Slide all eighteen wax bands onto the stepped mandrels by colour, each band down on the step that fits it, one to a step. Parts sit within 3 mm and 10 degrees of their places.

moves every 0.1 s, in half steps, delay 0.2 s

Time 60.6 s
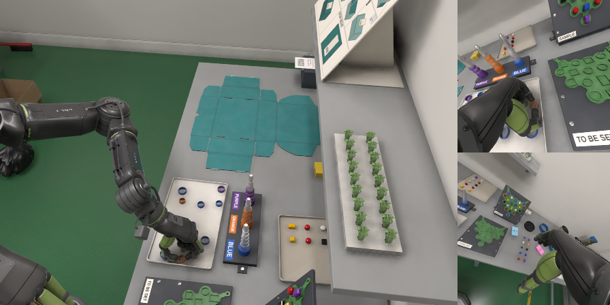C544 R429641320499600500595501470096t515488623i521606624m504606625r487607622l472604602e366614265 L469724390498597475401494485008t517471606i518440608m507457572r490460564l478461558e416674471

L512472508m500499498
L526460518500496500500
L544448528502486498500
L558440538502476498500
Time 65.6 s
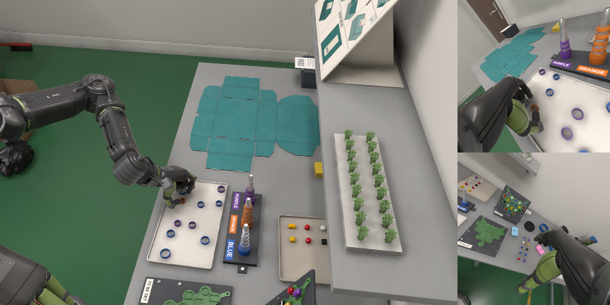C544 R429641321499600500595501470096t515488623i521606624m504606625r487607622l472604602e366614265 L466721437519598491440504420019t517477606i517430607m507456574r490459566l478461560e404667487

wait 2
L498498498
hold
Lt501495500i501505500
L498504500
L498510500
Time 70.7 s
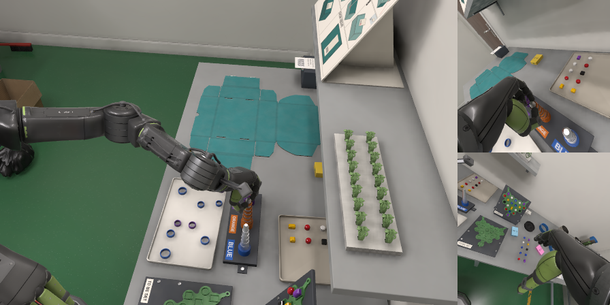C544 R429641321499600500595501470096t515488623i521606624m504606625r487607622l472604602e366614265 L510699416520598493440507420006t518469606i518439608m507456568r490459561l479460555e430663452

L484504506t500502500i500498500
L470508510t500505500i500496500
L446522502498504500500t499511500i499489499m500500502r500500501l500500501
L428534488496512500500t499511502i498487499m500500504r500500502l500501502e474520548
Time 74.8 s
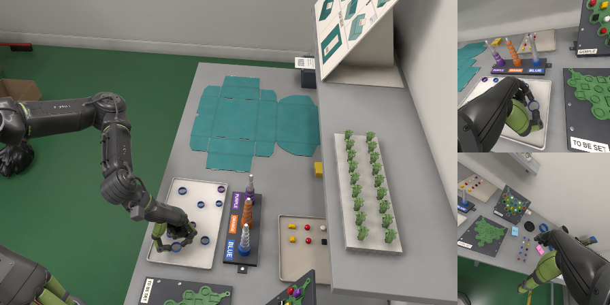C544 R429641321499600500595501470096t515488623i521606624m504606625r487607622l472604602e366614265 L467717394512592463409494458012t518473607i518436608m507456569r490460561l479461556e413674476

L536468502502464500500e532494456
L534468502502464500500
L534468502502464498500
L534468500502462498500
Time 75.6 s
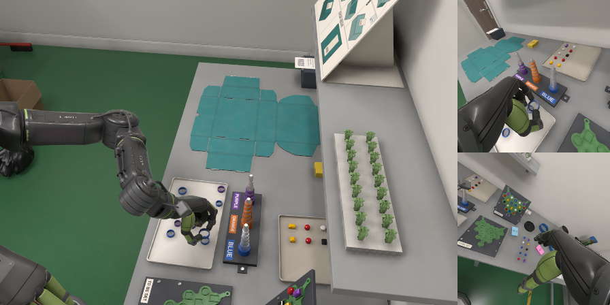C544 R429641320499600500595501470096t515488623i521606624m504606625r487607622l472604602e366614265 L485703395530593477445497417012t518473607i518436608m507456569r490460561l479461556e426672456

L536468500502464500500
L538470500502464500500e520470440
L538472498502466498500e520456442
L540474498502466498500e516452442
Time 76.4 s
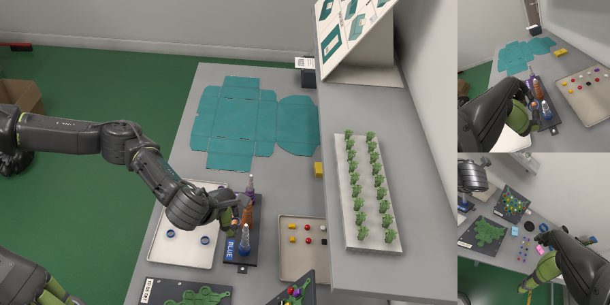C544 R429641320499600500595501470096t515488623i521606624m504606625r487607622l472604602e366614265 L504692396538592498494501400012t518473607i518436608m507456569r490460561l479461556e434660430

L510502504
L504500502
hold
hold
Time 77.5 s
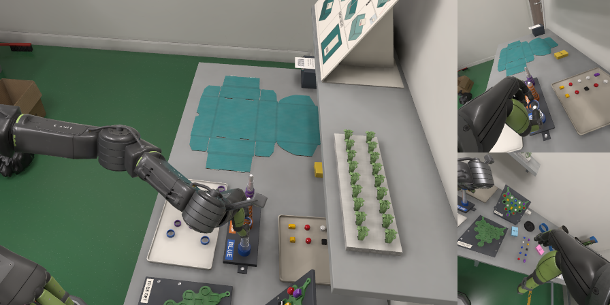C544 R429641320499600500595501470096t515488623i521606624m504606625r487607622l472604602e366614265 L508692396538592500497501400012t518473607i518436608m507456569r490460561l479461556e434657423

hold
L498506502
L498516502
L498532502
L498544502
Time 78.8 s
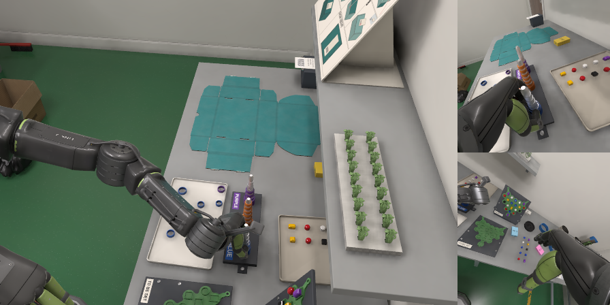C544 R429641320499600500595501470096t515488623i521606624m504606625r487607622l472604602e366614265 L509715396538593500497501400012t518473607i517436608m507456569r490460561l479461556e432668421

hold
hold
hold
L496498500t499499500i500502499
L492500502t500501500i500501500
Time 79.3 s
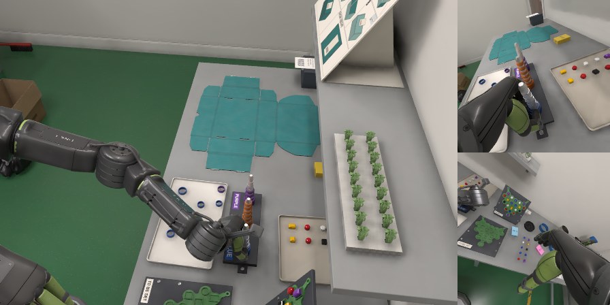C544 R429641320499600500595501470096t515488623i521606624m504606625r487607622l472604602e366614265 L509717396538592500497501400012t518473607i517436608m507456569r490460561l479461556e432669421

L482500504t500502500i500498500
L466498510t500505501i500496500e500506536
L448498530502502498500t499509501i499490499m500500501r500500501l500500501
L436498554502504500500t499505499m500500503r500500502l500500502
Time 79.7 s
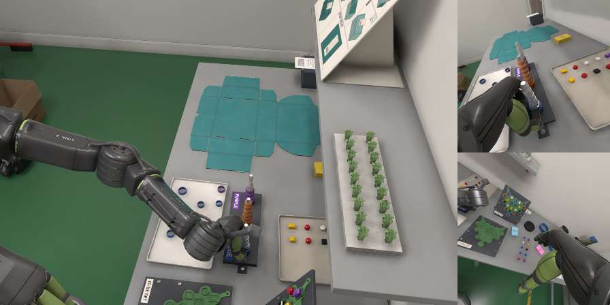C544 R429641320499600500595501470096t515488623i521606624m504606625r487607622l472604602e366614265 L507717397538592500497501400013t518474607i517436609m507456569r490460561l479461556e432670423

L432502572502508502500m500500504
L434502580504512502500i500499500r500500502l500500502
L436502582506514502500m499500502r500500502l500500502e468500608
L438502582506516502500r500500502e464488604
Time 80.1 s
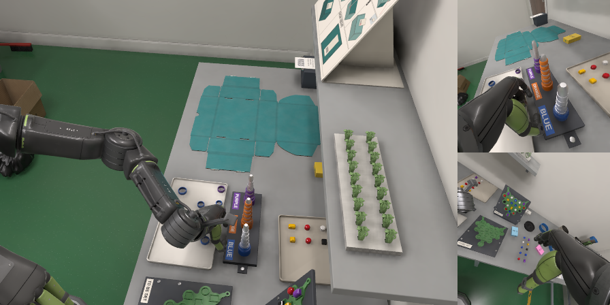C544 R429641320499600500595501470096t515488623i521606624m504606625r487607622l472604602e366614265 L494717407538592500494502400025t517481606i517426608m507456572r490460563l479461557e429674442

L438502582506514502500m500500501r500500502
L438502582506514504500
L440504582506514504500
L442504580506514502500
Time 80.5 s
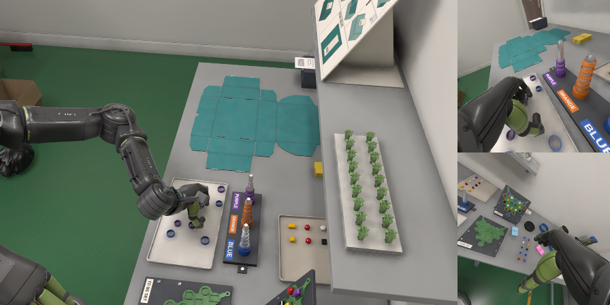C544 R429641321499600500595501470096t515488623i521606624m504606625r487607622l472604602e366614265 L481718425537593499483506402024t517481606i517427608m506456574r490460565l478461559e420673466

L450506566504510502500
L462506550504506502500
L476508530
L486508516
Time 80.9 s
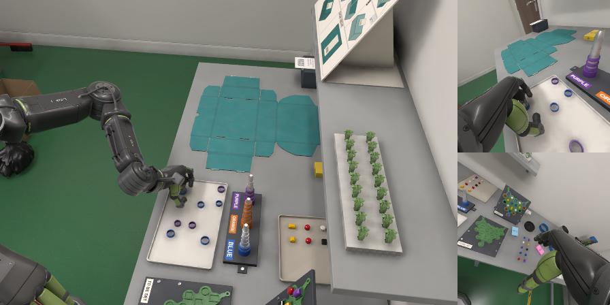C544 R429641321499600500595501470096t515488623i521606624m504606625r487607622l472604602e366614265 L468720442535594499473509404024t517481606i517427608m506456574r490460566l478461559e408669484

L492506506
hold
hold
hold
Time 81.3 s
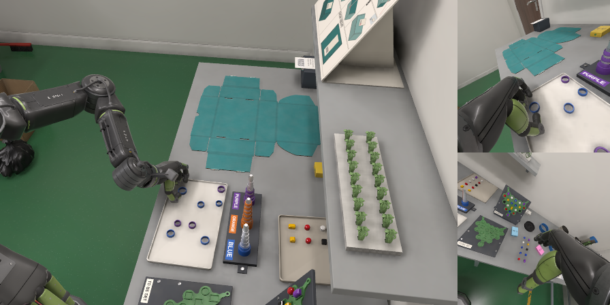C544 R429641321499600500595501470096t515488623i521606624m504606625r487607622l472604602e366614265 L465722446535594500472510405024t517481606i517427608m506456574r490460566l478461559e404667487

hold
hold
hold
L498496496
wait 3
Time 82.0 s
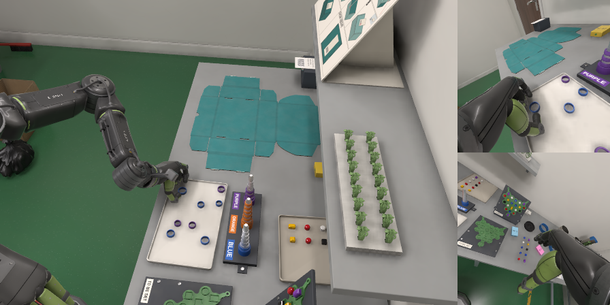C544 R429641321499600500595501470096t515488623i521606624m504606625r487607622l472604602e366614265 L465722446535594500472510405024t517481606i517427608m506456574r490460566l478461559e404667487

L498504500t500496501i500505500
L498512500
L498510500i501505500
Lt500497500i501505500
L498500500t500497500i500505500
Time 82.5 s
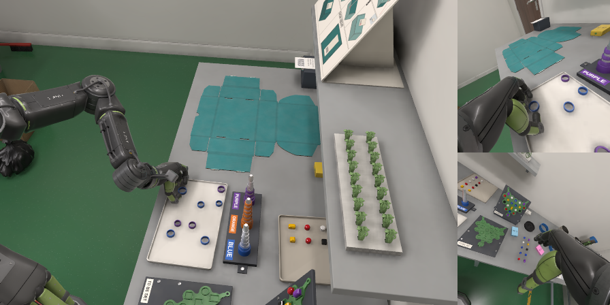C544 R429641321499600500595501470096t515488623i521606624m504606625r487607622l472604602e366614265 L465724446535594500472510405020t517478607i517430608m506456574r490460566l478461559e404668487

Li500505500
Lt500497500i500505500
Lt500496500i500505500
Lt500495500i500503500
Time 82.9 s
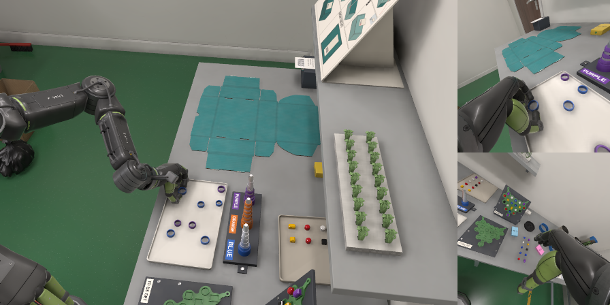C544 R429641320499600500595501470096t515488623i521606624m504606625r487607622l472604602e366614265 L465724446535594500472510405014t517475607i518436608m507456574r490460566l478461559e404668487

L498498498t500498499i501502499r500500499
L500494498i501502498m500500497r500500497l501500498
L502486494
L514472482m500500497r500500497l501500497
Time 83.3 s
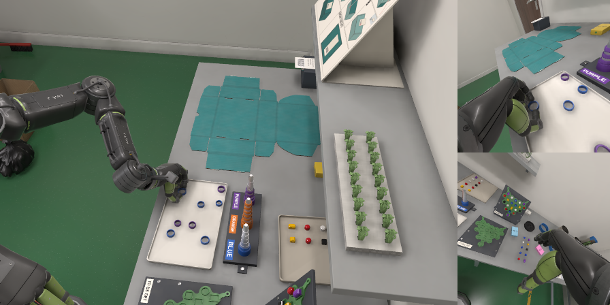C544 R429641320499600500595501470096t515488623i521606624m504606625r487607622l472604602e366614265 L465724446534594500472510405011t517473607i518438609m507456574r490460566l478461559e404668487

L528460466m500500497r500499498e530496476
L542452448
L554446434
L558446428
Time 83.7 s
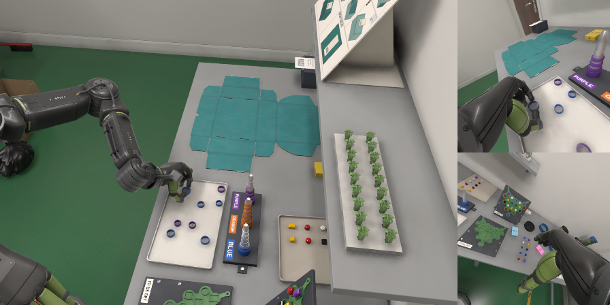C544 R429641321499600500595501470096t515488623i521606624m504606625r487607622l472604602e366614265 L470718441535594500472510405012t517473607i518437608m507456570r490460562l479460556e408668484

L558446428i500503499m500500499r500500499l500499499
L558446430
L558446430e548478424
L558446430
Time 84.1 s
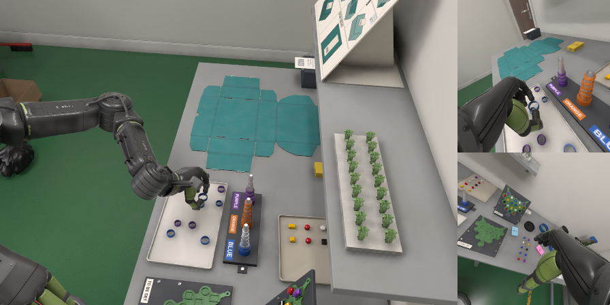C544 R429641321499600500595501470096t515488623i521606624m504606625r487607622l472604602e366614265 L483707426534594500472510405012t517473607i518437608m507456568r490459562l479460555e420669469

L558446428
L558450428
L558456430
L550470438
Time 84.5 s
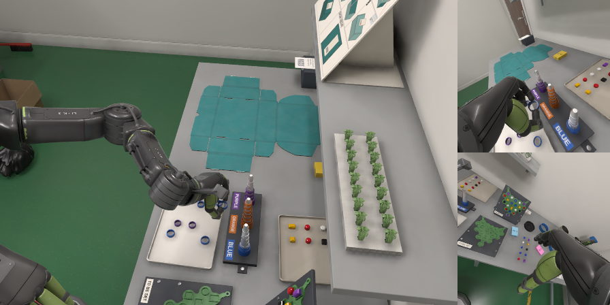C544 R429641320499600500595501470096t515488623i521606624m504606625r487607622l472604602e366614265 L496695410534594500472511405011t517473607i518437608m507456568r490459561l479460555e430664451

L540486452
L524502470
L512510486
L504510496
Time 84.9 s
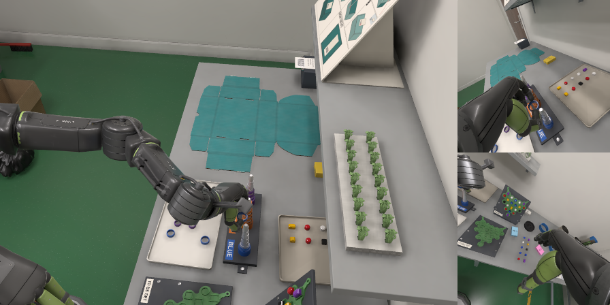C544 R429641320499600500595501470096t515488623i521606624m504606625r487607622l472604602e366614265 L507690397535594500472511405011t517473607i518437608m507456568r490459561l479460555e434659433

L500504500
L498500500498500500500
hold
L498498500
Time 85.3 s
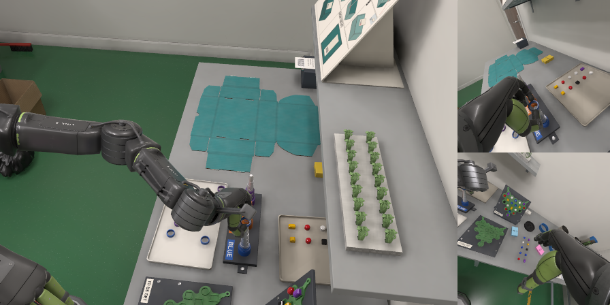C544 R429641320499600500595501470096t515488623i521606624m504606625r487607622l472604602e366614265 L508692396535594500472511405011t517473607i518437608m507456568r490459561l479460555e434659430

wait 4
L496498502
hold
L498498502
hold
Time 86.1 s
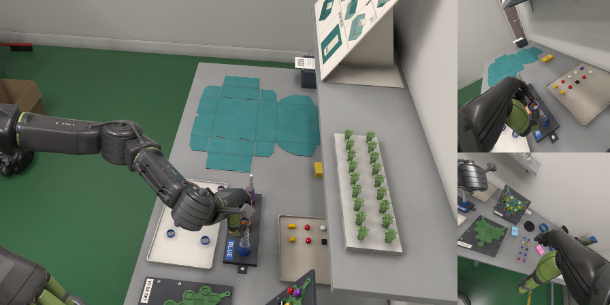C544 R429641320499600500595501470096t515488623i521606624m504606625r487607622l472604602e366614265 L508692396535594499472510405011t517473607i518437608m507456568r490459561l479460555e434659430

hold
L500504502502500500500
L502512502
L500526502502500498500e500508496
L498538500504500496500e496514500
L498548500
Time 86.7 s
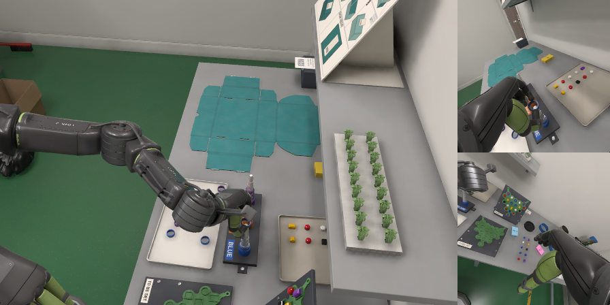C544 R429641320499600500595501470096t515488623i521606624m504606625r487607622l472604602e366614265 L509694396535594500472511405011t517473607i518437608m507456568r490459561l479460555e434660429

L498552500500500498500
L498550500
L498542502
L496530502
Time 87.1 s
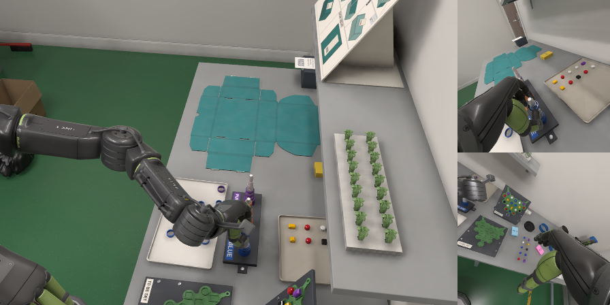C544 R429641320499600500595501470096t515488623i521606624m504606625r487607622l472604602e366614265 L509704396537593502472513405011t517473607i518437608m507456568r490459561l479460555e433664429

L496518500
L498510500
L498506500
L498502500
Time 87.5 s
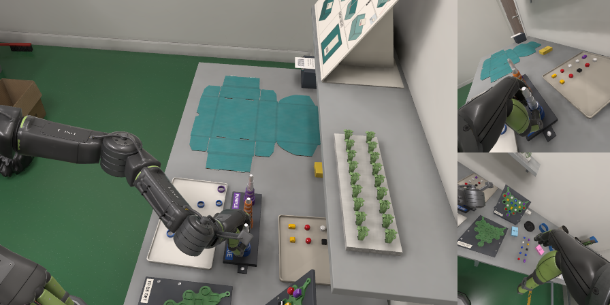C544 R429641320499600500595501470096t515488623i521606624m504606625r487607622l472604602e366614265 L509712397537593502472513405011t518473607i518437608m507456568r490459561l479460555e432668429

hold
hold
L498500502i500502499
L494500502t500500501i500501500
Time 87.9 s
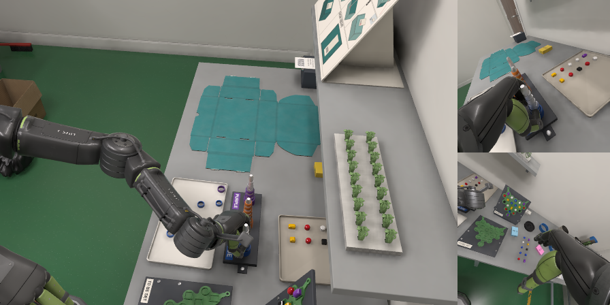C544 R429641320499600500595501470096t515488623i521606624m504606625r487607622l472604602e366614265 L509713396537593502472513405011t518473607i518437608m507456568r490459561l479460555e432669428

L486502506t500502500i500498500
L472504510t499505501i499495500
L452512516498500500500t499509501i499489500m500500502r500500501l500500501
L436520522496500502500t499504499i499491499m500500504r500500502l500500502e490516556
